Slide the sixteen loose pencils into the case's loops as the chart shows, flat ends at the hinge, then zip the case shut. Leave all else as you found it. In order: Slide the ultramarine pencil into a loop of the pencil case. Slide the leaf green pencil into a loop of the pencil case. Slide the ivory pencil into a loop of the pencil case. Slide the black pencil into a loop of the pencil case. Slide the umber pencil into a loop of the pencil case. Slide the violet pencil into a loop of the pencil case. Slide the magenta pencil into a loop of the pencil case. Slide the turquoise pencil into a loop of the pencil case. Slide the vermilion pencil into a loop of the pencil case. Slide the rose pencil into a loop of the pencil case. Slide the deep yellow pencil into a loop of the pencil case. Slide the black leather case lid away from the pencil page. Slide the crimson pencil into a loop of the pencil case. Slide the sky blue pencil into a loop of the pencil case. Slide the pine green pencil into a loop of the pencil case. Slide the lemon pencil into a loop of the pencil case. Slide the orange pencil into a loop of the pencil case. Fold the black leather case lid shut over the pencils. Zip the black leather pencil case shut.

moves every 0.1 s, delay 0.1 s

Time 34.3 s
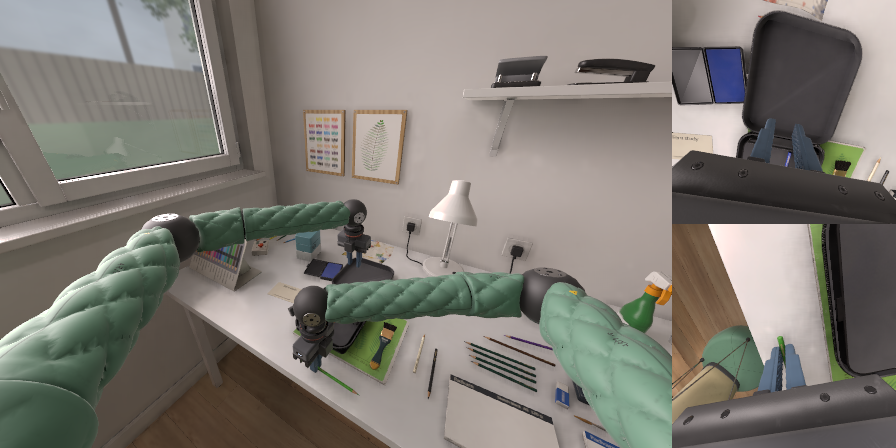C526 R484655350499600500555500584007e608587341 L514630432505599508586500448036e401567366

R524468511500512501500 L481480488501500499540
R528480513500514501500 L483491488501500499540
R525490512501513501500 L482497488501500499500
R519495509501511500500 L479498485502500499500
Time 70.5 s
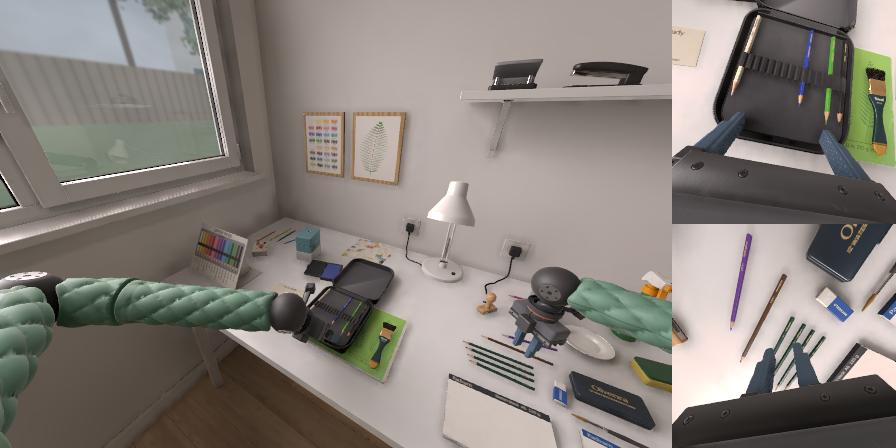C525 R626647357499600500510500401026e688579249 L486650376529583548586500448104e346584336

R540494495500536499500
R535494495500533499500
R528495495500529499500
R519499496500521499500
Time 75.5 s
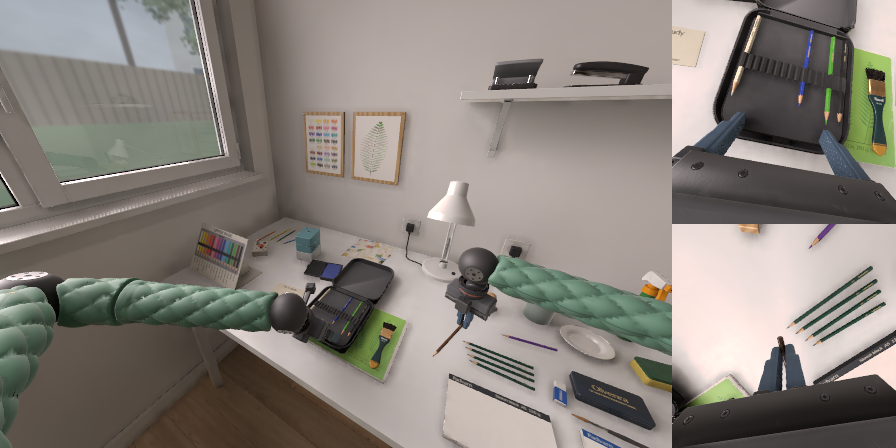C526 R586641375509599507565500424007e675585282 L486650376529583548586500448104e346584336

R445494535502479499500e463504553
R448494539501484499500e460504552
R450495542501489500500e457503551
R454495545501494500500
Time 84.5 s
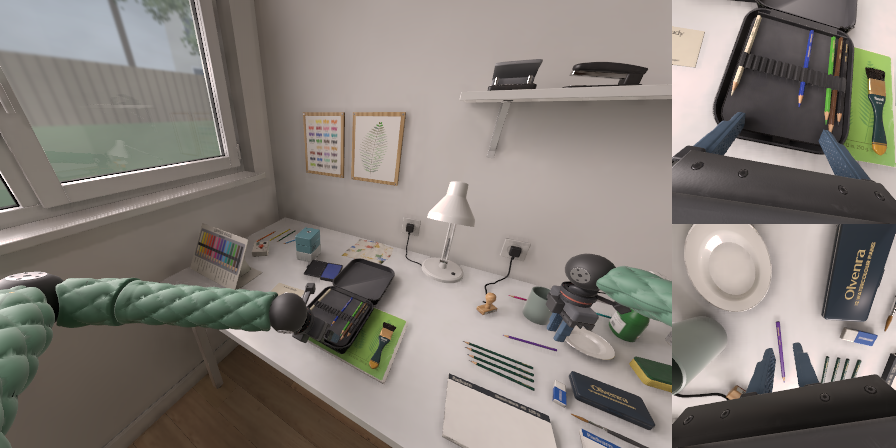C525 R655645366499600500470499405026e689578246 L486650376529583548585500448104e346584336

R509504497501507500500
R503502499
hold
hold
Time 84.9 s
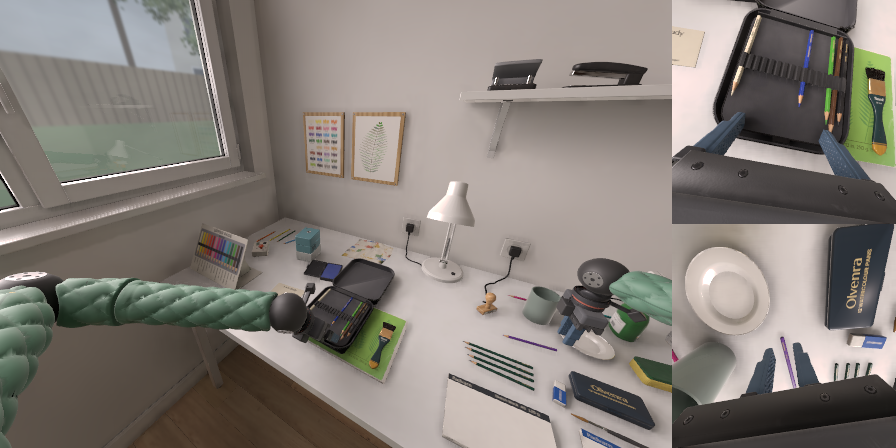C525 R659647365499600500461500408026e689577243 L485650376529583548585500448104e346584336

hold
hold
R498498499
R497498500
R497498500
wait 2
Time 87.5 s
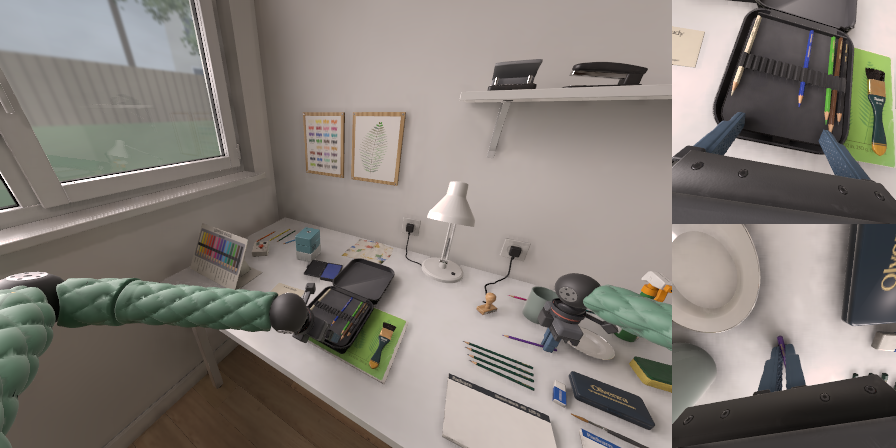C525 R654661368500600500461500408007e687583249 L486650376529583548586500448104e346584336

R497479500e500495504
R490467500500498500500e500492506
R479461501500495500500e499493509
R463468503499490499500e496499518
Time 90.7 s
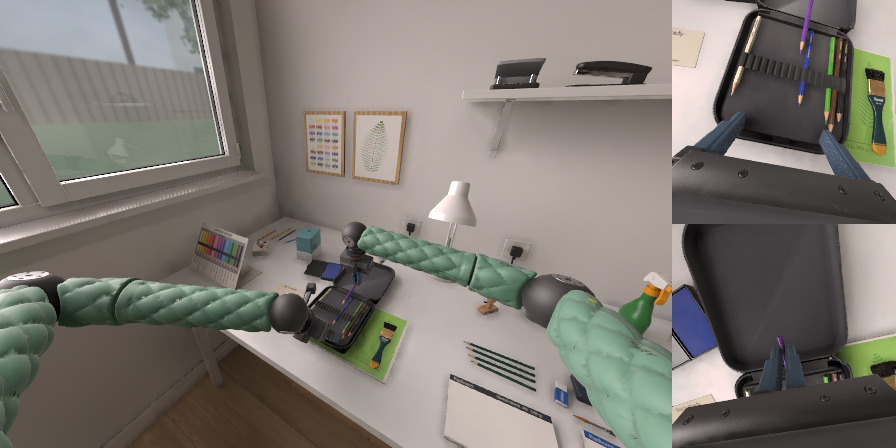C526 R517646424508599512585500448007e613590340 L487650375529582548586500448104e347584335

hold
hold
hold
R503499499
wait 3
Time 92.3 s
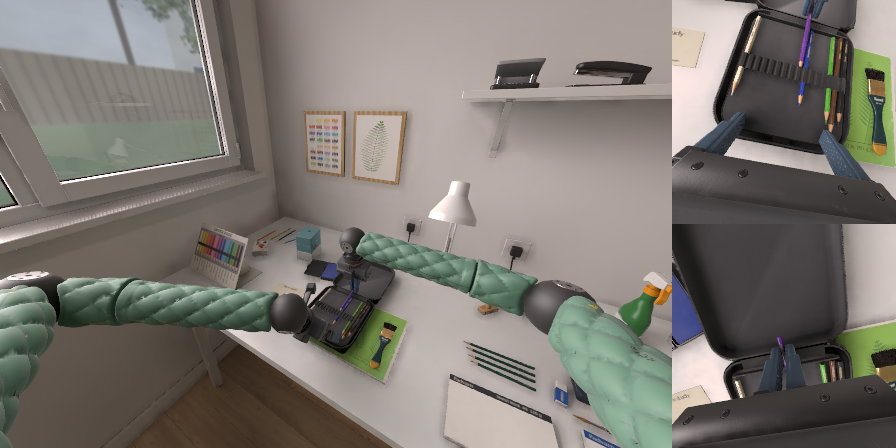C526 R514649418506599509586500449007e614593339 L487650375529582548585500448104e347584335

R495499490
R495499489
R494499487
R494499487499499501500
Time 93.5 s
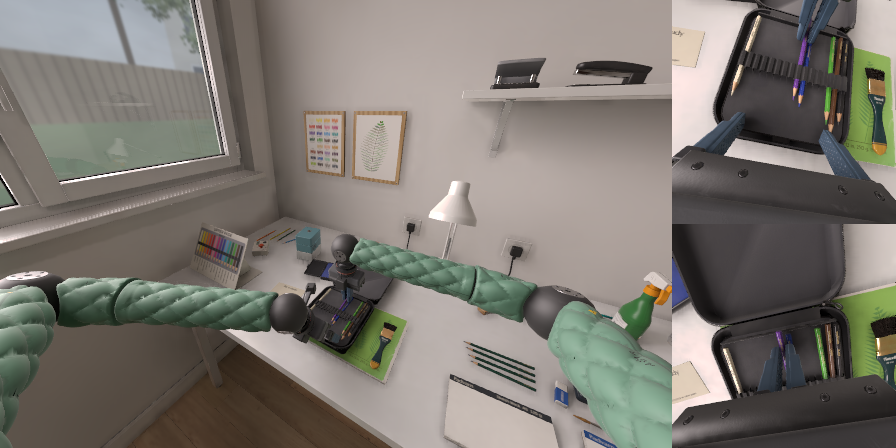C526 R507649406505599509586500448007e614596338 L486650375529583548585500448104e347584335

R499499497
hold
R499499496
R498499494
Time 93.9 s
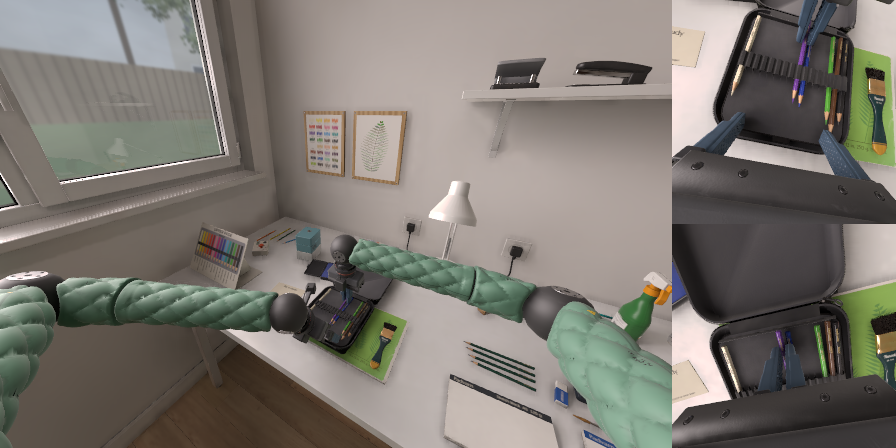C526 R507649406505599509585500448007e613596338 L486650375529583548585500448104e347584335

R497499493
hold
R498498495
hold
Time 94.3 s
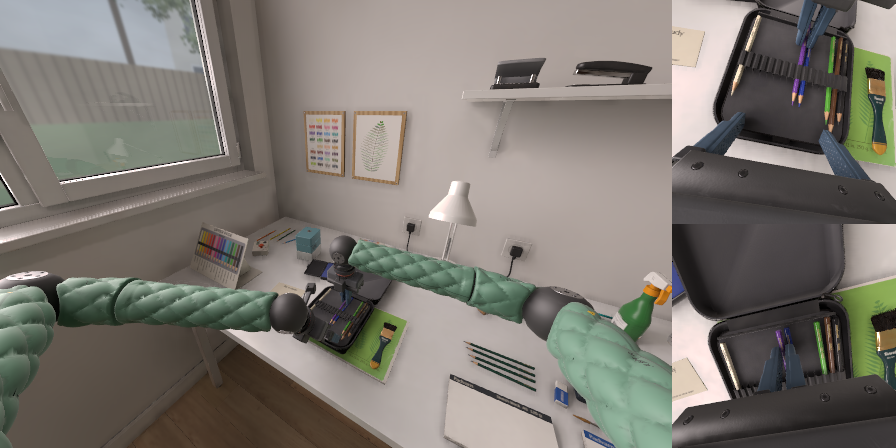C526 R506649404505599509585500448007e613596338 L486650375529583548585500448104e347584335

hold
hold
R501499499500500500500
hold
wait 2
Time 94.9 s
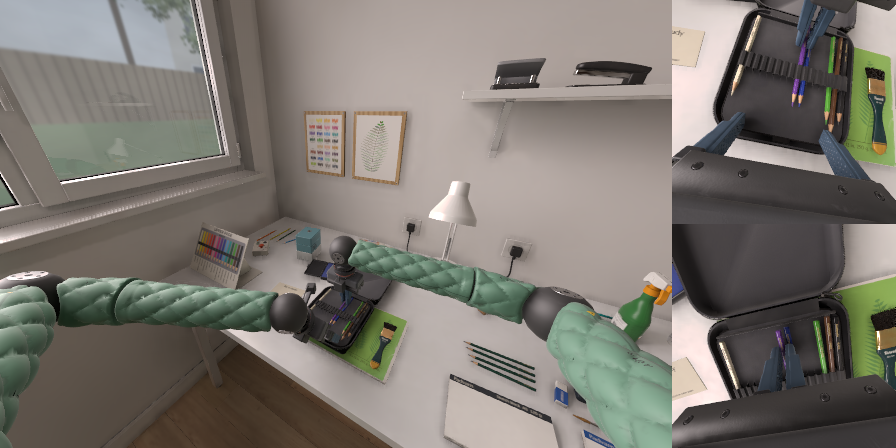C526 R506649404505599509585500448007e613597338 L487650375529583548585500448104e347584335

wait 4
R501499499500500500510
R501499499500500500509
hold
hold
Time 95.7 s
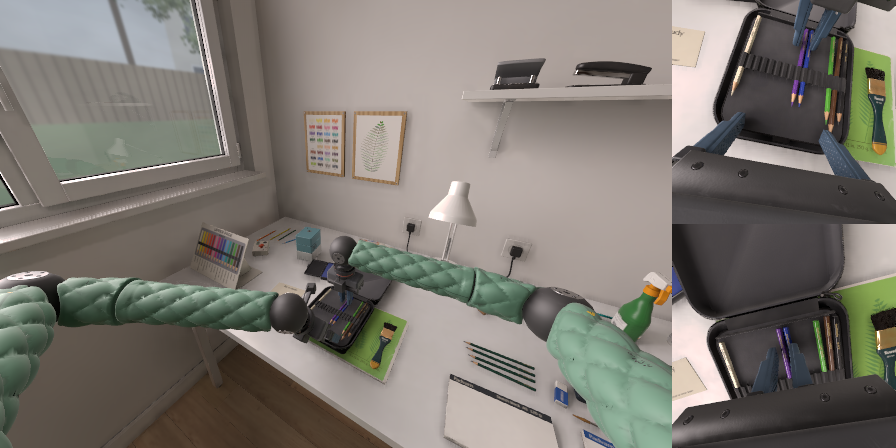C526 R506649404505600508585500448016e614597338 L486650375529583548585500448104e347584336

R500498500
R500490499500499500500
R500480498500499500510
R504467497
R510457495
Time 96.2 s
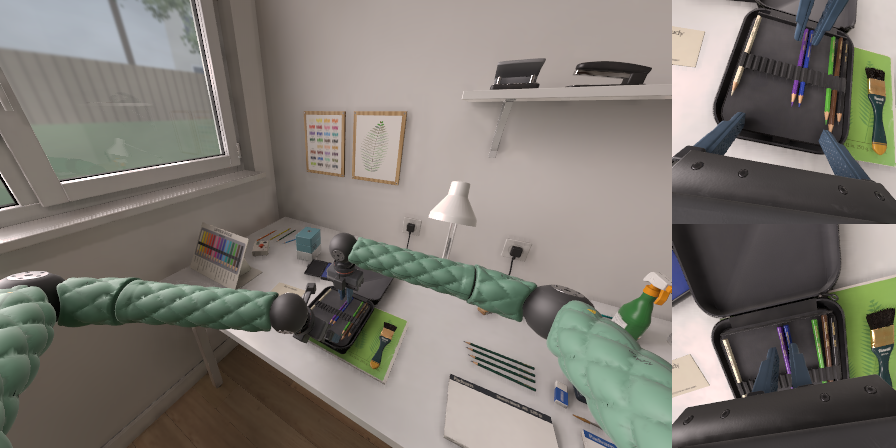C526 R506646404505600508586500449016e614595338 L486650375529583548585500448104e347584335

R525455491e521479495
R539460486e533482487
R552470482e542487479
R557479480e546491473
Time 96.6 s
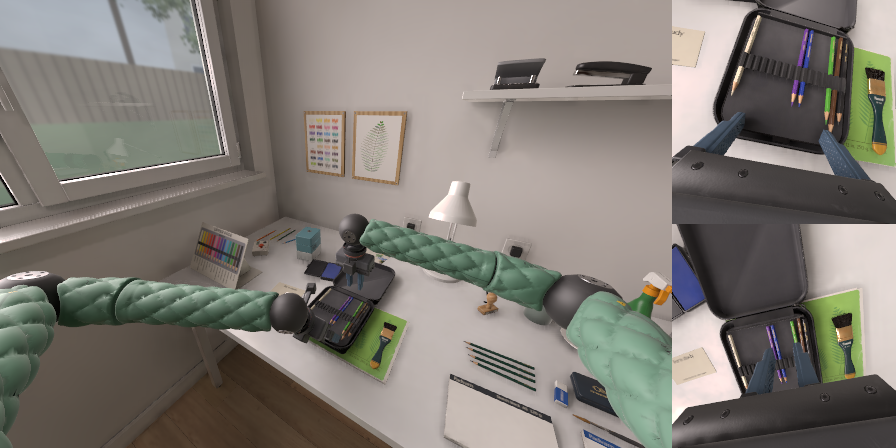C526 R516628401505599509586500449026e623587336 L487650375529583548585500448104e348584336

R558483480e546493470
R559483480e547493466
R558484480e542493466
R559484480499501500500e542491463
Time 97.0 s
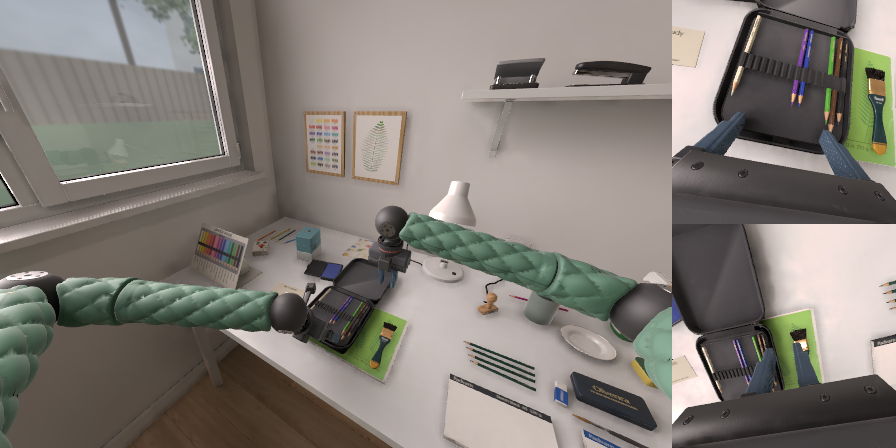C526 R540620392505599509586500449026e643582322 L486650376529583548585500448104e347584335

R558486480
R560486480500502500500
R559487481500502500500
R561488482499503500500
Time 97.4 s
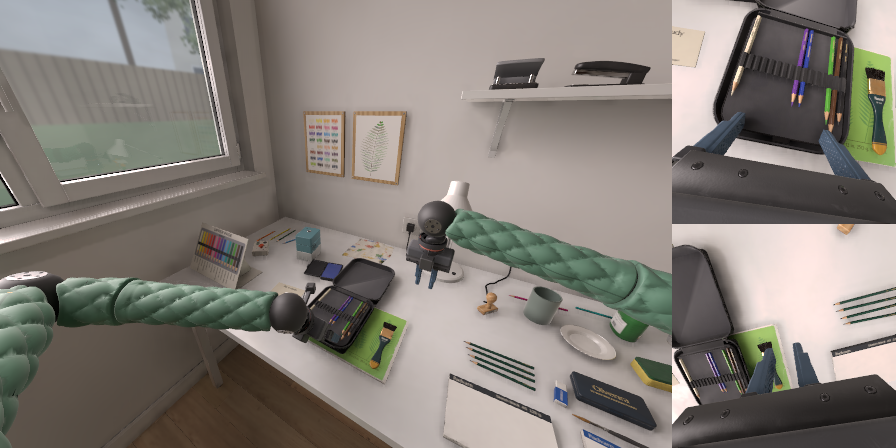C526 R564614384505600509585501447026e661579305 L486650376529583548585500448104e347584336

R562491483499505500500e531492455
R561495485499507500500e527491457
R562501490498511501500e524495458
R561507497498515501500e517501466
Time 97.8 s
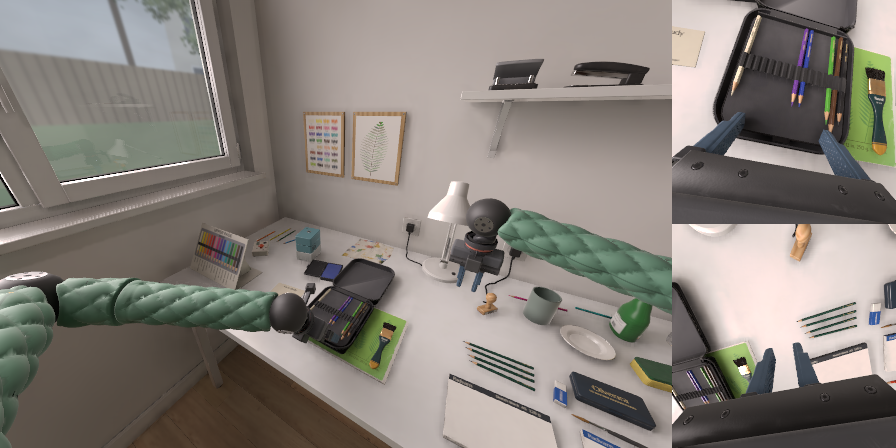C526 R591611377505600507581501441026e675575285 L486650376529583548585500448104e346584336

R561510504498519501500e513502472
R560510509498520502500e509502479
R560509512498522502500e506501485
R560509513498523502500e504500490
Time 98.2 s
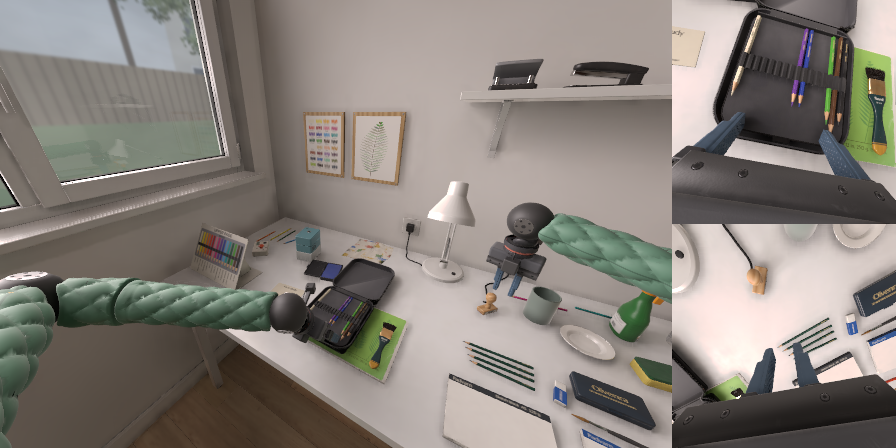C525 R617615378503600503564501423026e682575271 L486650376529583548585500448104e346584336

R559509514499522502500
R558509515499522502500
R557509516499523503500
R557509516500523503500
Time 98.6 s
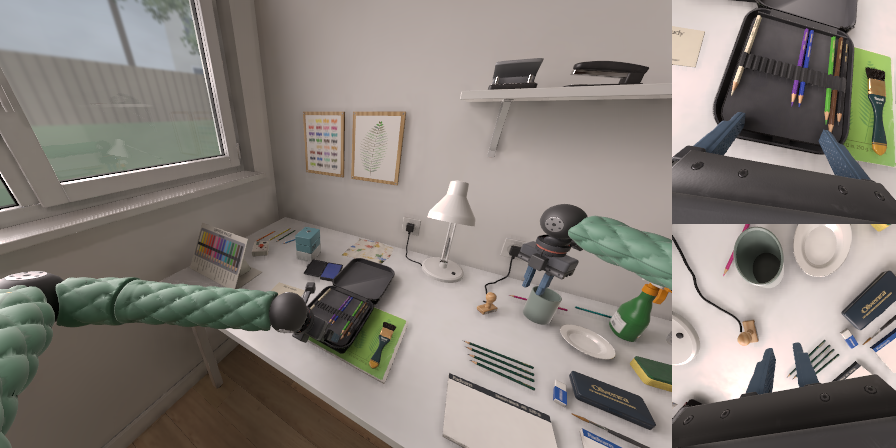C526 R643619384500600500534500406026e684575265 L486650376529583548585500448104e346584336

R557509517500523502500e497503507
R559509517500524502500e496501511
R557509518500524502500
R557510518501523502500
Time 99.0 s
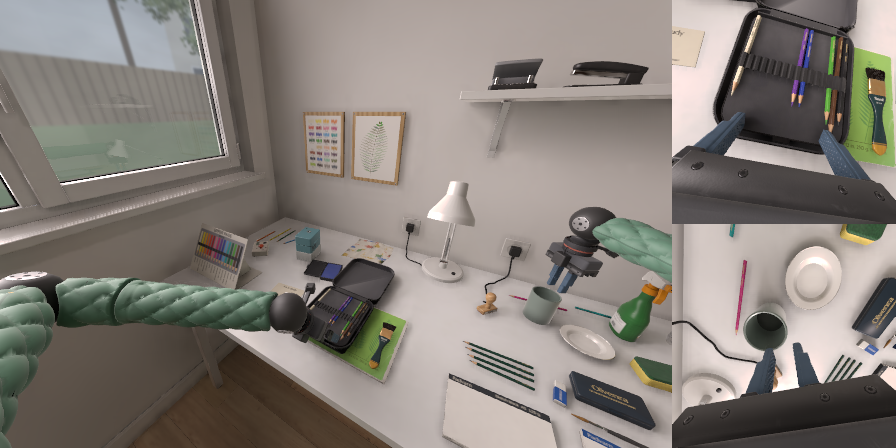C526 R668624392495600500500500400026e683576266 L485650376529583548585500448104e346584336

R554515518501522502500
R552522516501521502500
R541531513502517502500
R528536510501512501500e489512517
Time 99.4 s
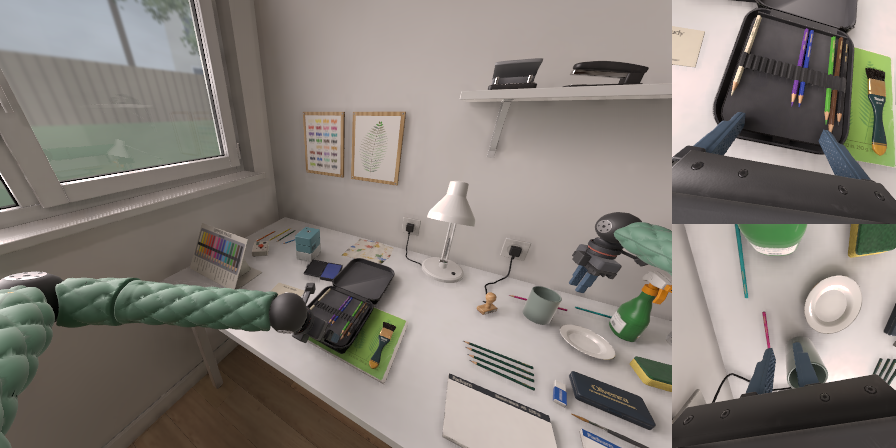C526 R693631399490600503467499406026e681579272 L485650376529583548586500448104e346584336

R515533506501507500500
R504522503
R500512500
R498503500500500499500
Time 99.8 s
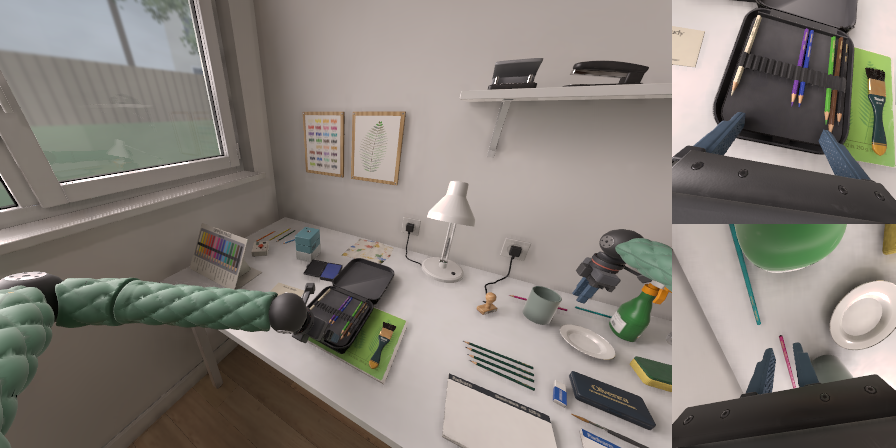C526 R701645402489599505456500410026e678583275 L485650376529583548586500448104e346584335

hold
hold
hold
hold
hold
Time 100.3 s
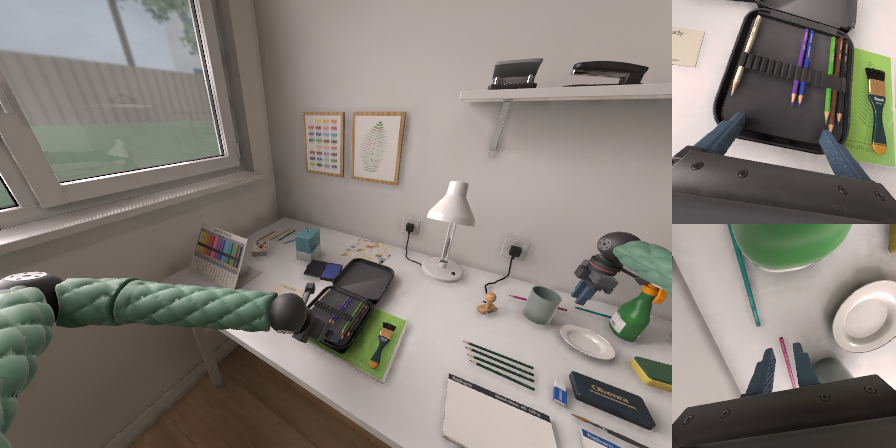C526 R701646402490599505456500410026e678583276 L485650376529583548586500448104e346584336

R497498499
R496498499
hold
hold
R499499500
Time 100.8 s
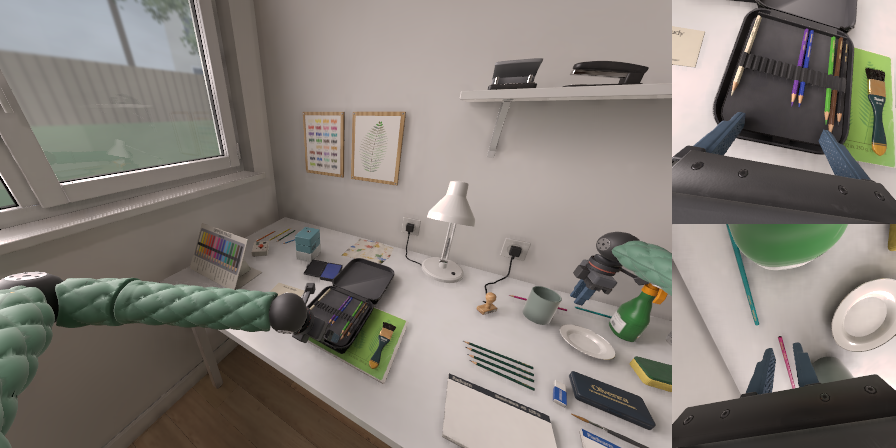C526 R700646402490599505456500410026e678583275 L485650376529583548586500448104e346584336

R496503502
R492509505
R487517509
R485523511
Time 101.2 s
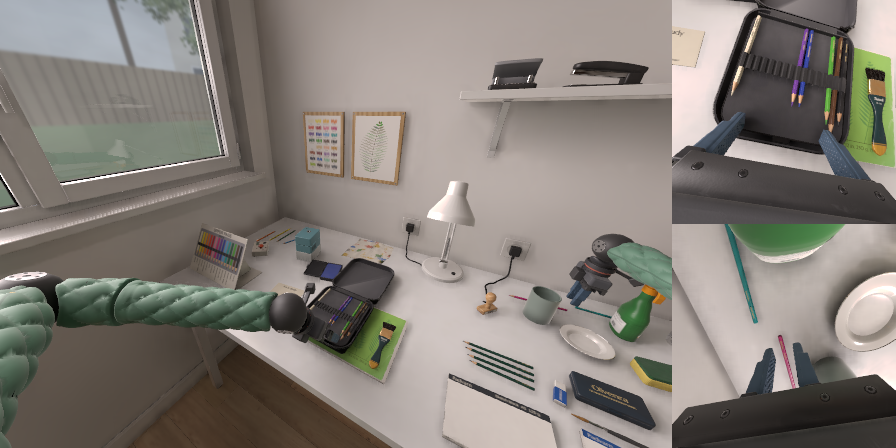C526 R699650403490599505456500410026e677584277 L485650376529583548586500448104e346584336

R489523508
R495518503
R498511501
R499505500
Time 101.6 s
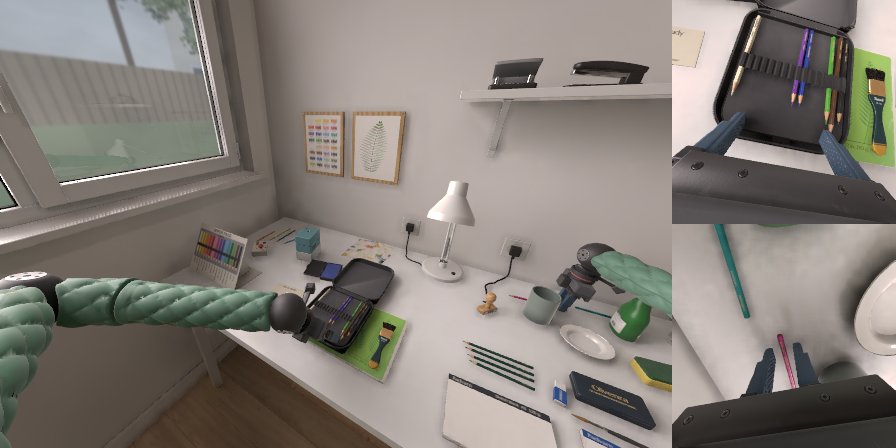C526 R695659406490599505456500410026e675589280 L485650376529583548586500448104e346584335

R499501499
hold
R499498499500500500474
hold
hold
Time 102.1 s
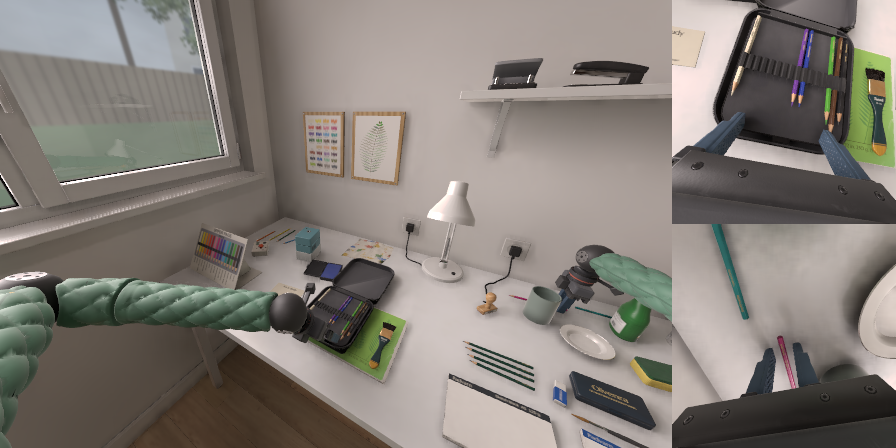C526 R695660406490599505456500410026e674590281 L486650376529583548586500448104e346584336

hold
hold
hold
R499490499
R499479499e499492505
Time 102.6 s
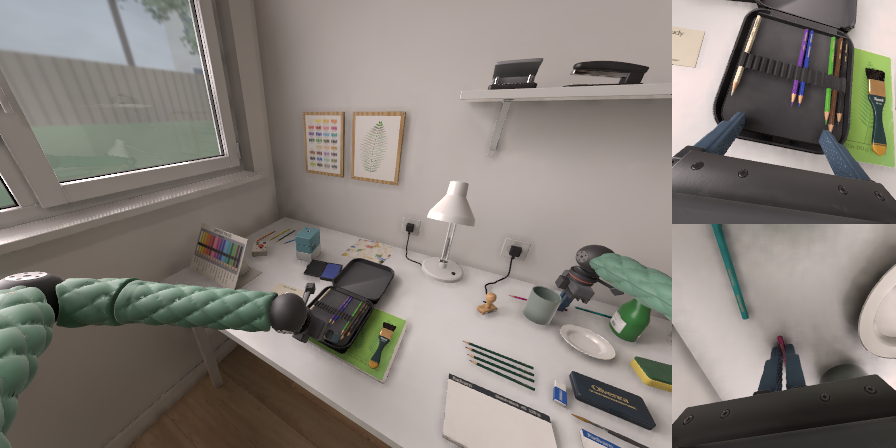C526 R695660406490599505456500410007e674590280 L485650376529583548586500448104e346584336

R499463499e501486504
R499450500e501483504
R497442499
R493438497
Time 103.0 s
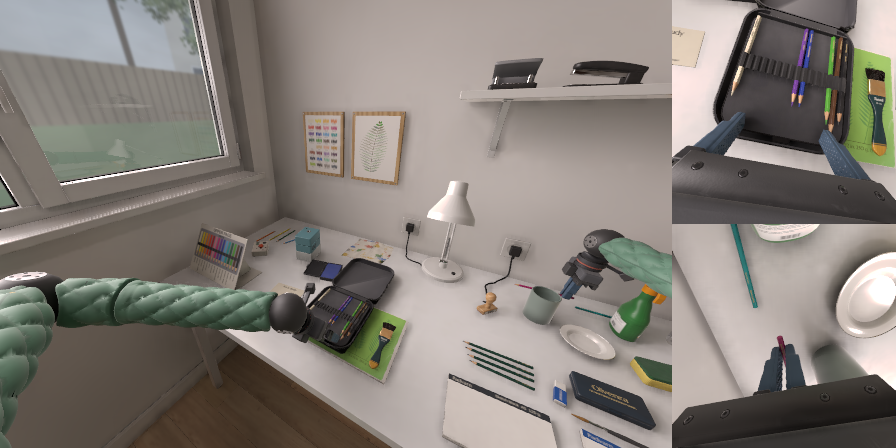C526 R695644406490599505456500410007e676584279 L485650376529583548586500448104e346584336

R484439492500497499500
R474446486500495499500
R461461479499493500500e507490488
R451476474499491500500e508493484
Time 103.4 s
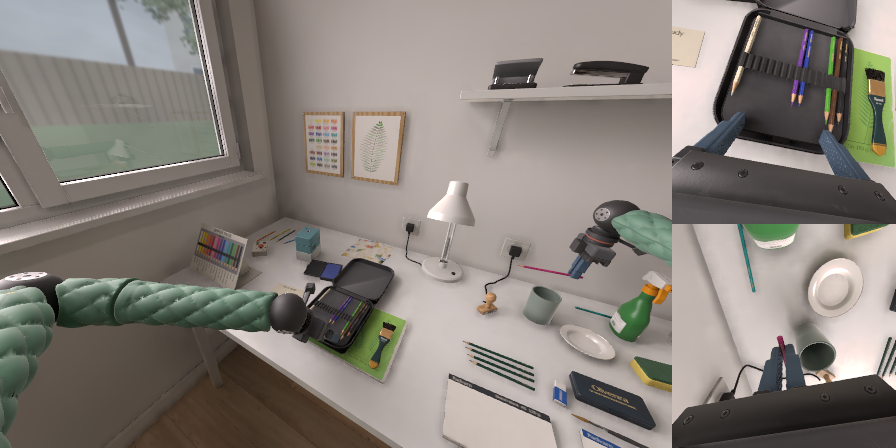C526 R687620402491599505460501408007e680576275 L486650376529583548586500448104e346584336

R443491471499489499500e508497481
R441501470499489500500
R442506471499489500500
R442507471499490500500
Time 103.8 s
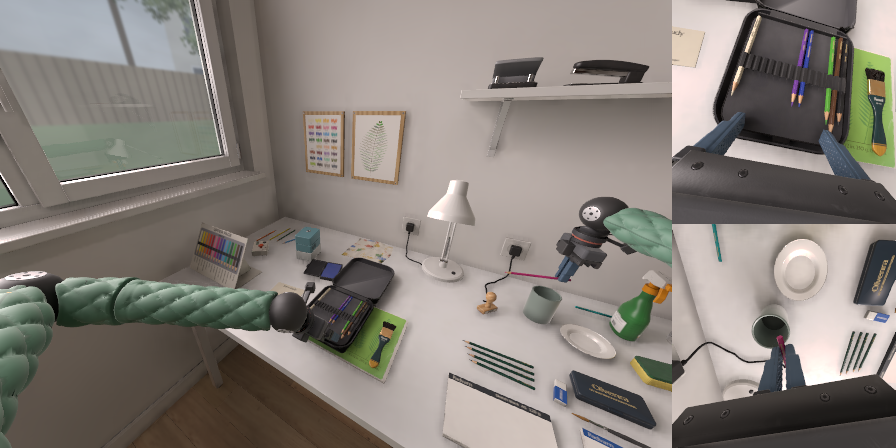C526 R664616391492600503474501403007e684573265 L486649376529583548586500448104e346584336

R440508471500490500500
R441508474500490500500
R439509476499489500500e498504504
R439509479499490500500e496504510 L499510500
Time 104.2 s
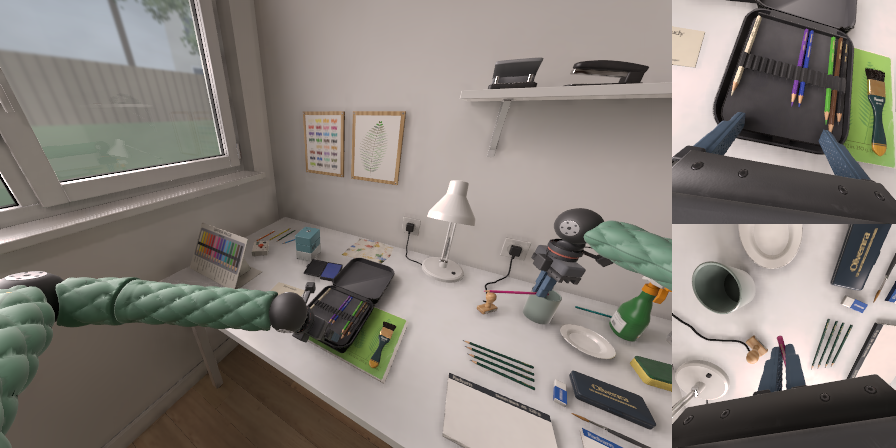C525 R639620379493600501489501401007e685575260 L486650376529583548586500448104e346584336

R437509482500490500500e494507515
R437510486500491499500e491512522
R436510491500491499500e488512529
R436510494499491500500e485513534
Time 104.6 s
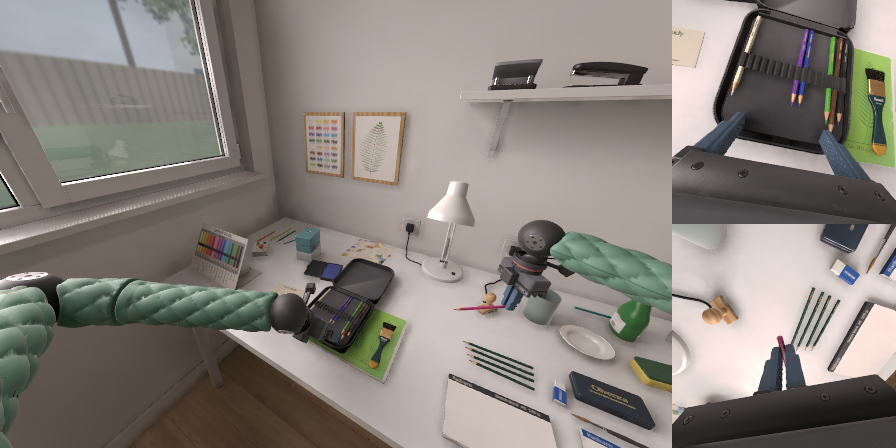C525 R613625373495600500504501400007e684578265 L486650376529582548586500448104e346584336

R436510498499492500500e481515539
R436510501500492500500e478515542 L499509500
R437510505500493500500e474515545
R437510509500493499500e470515548
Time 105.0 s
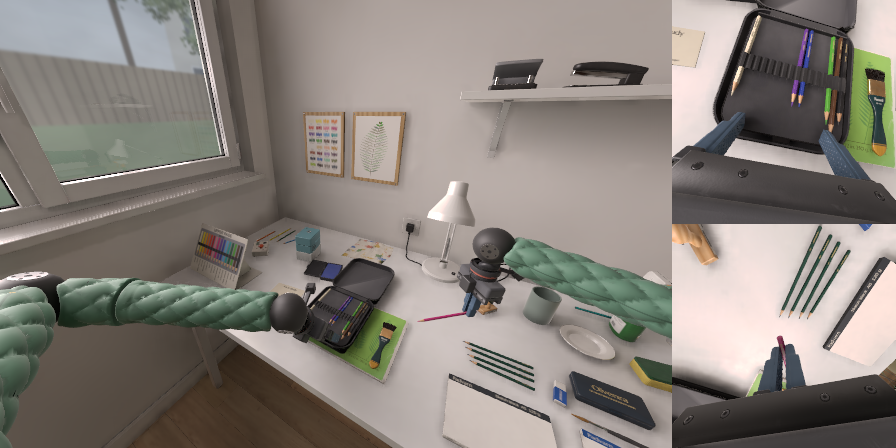C526 R587630372495600499516500401007e677583279 L486650376529583548586500448104e346584336

R437510513501494499500e465515550
R438510516501494500500e462516549
R440509519500494500500e460514548
R441509521500494500500e457512547
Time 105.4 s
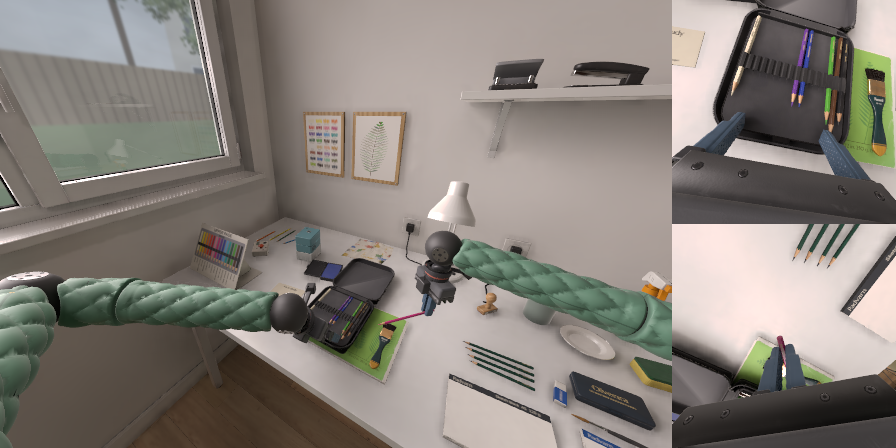C526 R560635378496600499525500403007e663589299 L486650376529583548586500448104e347584336

R443509524501492499500e454511545
R444508527501490499500e451508544
R447506532501488499500e450504542
R451505538501486499500e448501540
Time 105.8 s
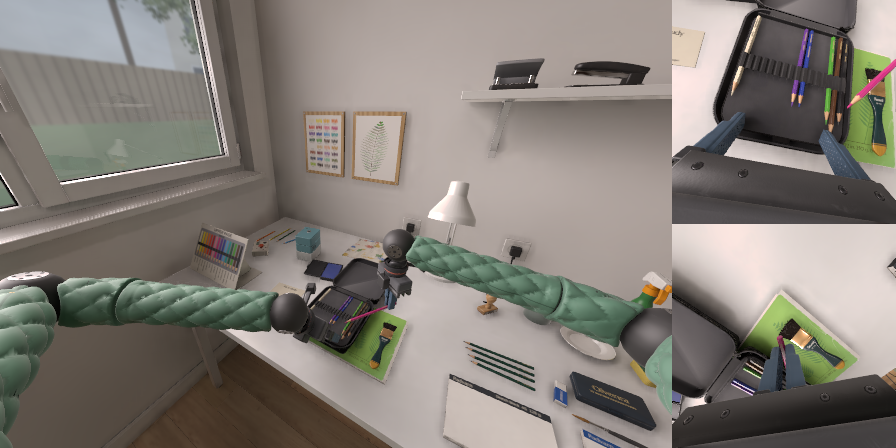C526 R536639390498600498537499407007e645593319 L486650376529583548586500448104e347584336

R460501545502482499500e449498536
R469498552502478499500e452493532
R484494559502475498500e457486528
R495491561503473498500e463484523
